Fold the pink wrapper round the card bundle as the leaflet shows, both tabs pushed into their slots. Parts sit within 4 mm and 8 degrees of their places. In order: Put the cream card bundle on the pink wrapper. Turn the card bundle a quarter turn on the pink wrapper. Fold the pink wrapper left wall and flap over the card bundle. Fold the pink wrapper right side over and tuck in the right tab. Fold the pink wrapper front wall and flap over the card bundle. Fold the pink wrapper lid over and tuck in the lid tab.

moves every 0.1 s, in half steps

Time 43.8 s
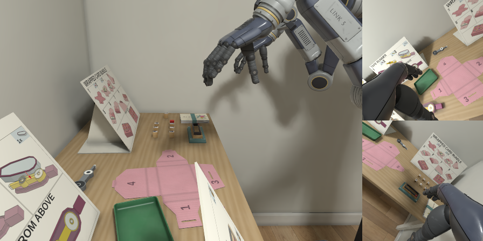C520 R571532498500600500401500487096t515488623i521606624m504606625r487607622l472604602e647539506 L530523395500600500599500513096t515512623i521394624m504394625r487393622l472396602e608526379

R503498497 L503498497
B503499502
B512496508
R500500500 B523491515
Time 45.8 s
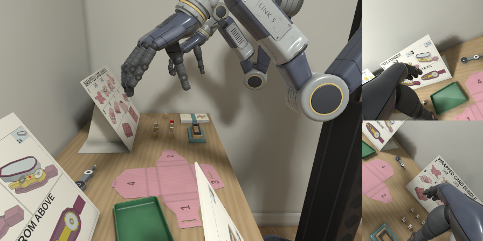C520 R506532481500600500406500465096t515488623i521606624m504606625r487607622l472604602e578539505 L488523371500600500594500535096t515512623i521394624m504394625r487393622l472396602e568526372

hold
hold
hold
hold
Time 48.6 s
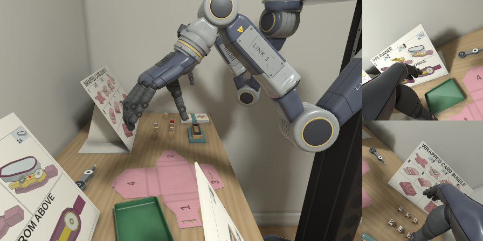C520 R496543492489599501401489488096t515488623i521606624m504606625r487607622l472604602e572556503 L488539371500600500594500535096t515512623i521394624m504394625r487393622l472396602e568542372

R471472543498528514500e475504483
R472472547498530514500e474504481
R474474552497534513500e474502478
R479474555495536515500e474502475
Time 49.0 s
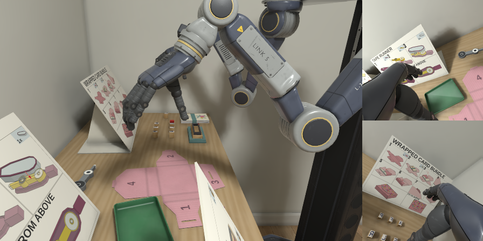C520 R489537503479598502403479513096t515488623i521606624m504606625r487607622l472604602e566557499 L488539371500600500594500535096t515512623i521394624m504394625r487393622l472396602e567542372

R483476559494536513500e475504471
R488482561492538512500e474502469
R493488560491538511500e476502466
R499496560491538508500e478502465
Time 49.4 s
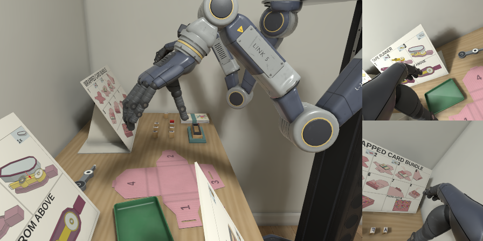C520 R486533517472596503413473542096t515488623i521606624m504606625r487607622l472604602e560557492 L488539371500600500594500535096t515512623i521394624m504394625r487393622l472396602e568542372

R506502561489540506500e480502465
R512510560490540505500e483502462
R517518557490540502500e484502460
R522528551490538499500e487500460
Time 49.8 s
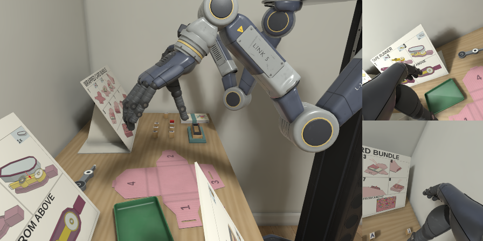C520 R488537530470595503431476568096t515488623i521606624m504606625r487607622l472604602e556557484 L488539371500600500594500535096t515512623i521394624m504394625r487393622l472396602e568542372

R528534548489538498500e489500461
R533540541488538495500e490500460
R537542537491536492500e491498461
R539546531492534491500e493498462
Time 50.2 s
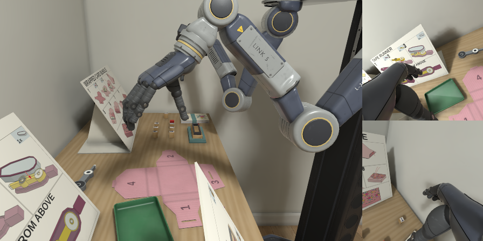C520 R495546539475597502452485586096t515488623i521606624m504606625r487607622l472604602e554557475 L488539371500600500594500535096t515512623i521394624m504394625r487393622l472396602e568542372

R540546527492532491500e494496464
R543546521492530488500e494496464
R544546517493528486500e496496465
R543544511495526488500e499496467
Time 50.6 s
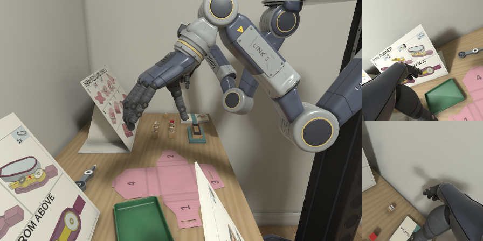C520 R505557544484599501472494596096t515488623i521606624m504606625r487607622l472604602e553557467 L488539371500600500594500535096t515512623i521394624m504394625r487393622l472396602e568542372

R540540505495524488500e499496470
R537536503498520487500e498496472
R536532502498516487500e498496475
R533528499498514487500e500496479
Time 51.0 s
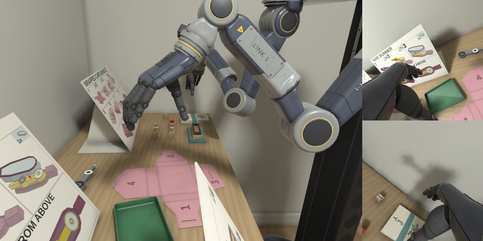C520 R513566544494600500486499599096t515488623i521606624m504606625r487607622l472604602e553556461 L488539371500600500594500535096t515512623i521394624m504394625r487393622l472396602e568542372

R528524498499512489500e503498481
R524520497499510492500e502498486
R520514499500506494500e499498489
R513506498500504497500
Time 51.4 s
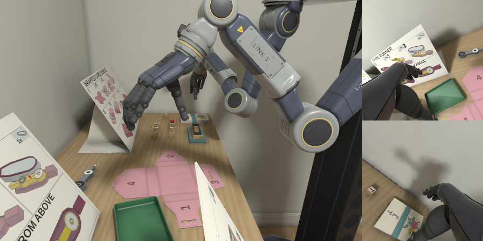C520 R517570544499600500492500600096t515488623i521606624m504606625r487607622l472604602e554555458 L488539371500600500594500535096t515512623i521394624m504394625r487393622l472396602e567542372

R507502498
hold
hold
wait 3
R504496498
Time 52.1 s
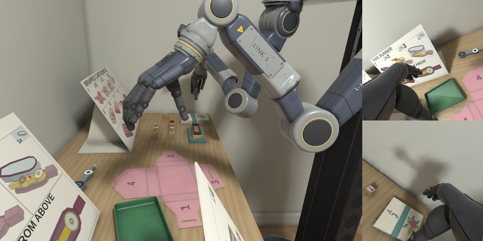C520 R518570544500600500493500600096t515488623i521606624m504606625r487607622l472604602e554556458 L488539371500600500594500535096t515512623i521394624m504394625r487393622l472396602e567542372

hold
R504498498
hold
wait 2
Rt500497499i500504498m500501499
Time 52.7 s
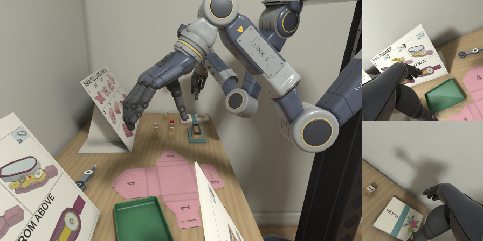C520 R518570544500600500493500600096t515488623i521606624m504606625r487607622l472604602e554556458 L488539371500600500594500535096t515512623i521394624m504394625r487393622l472396602e567542372

Rt499490495i500512494m500508496r500504498l500502499
Rt499483490i500519488m500516490r500508495l499507495
Rt502481487i500521485m500517488r500517488l499513490
Rt502485488m500516487r500519486l499515487
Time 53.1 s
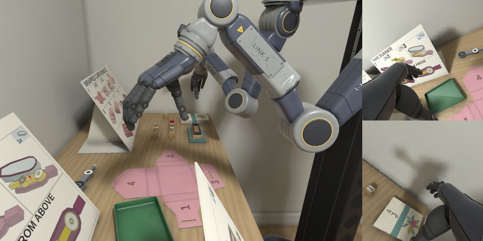C520 R518570544500600500493500600096t515472614i521622615m504620617r487615616l471610598e554556458 L488539371500600500594500535096t515512623i521394624m504394625r487393622l472396602e567542372

Rt500492492i500508492l498514486
Rt500496496r500508493
Rt497499498
Rt500499499l499503496
Rm500501500l499503496 Li499500500m500505500r500501500
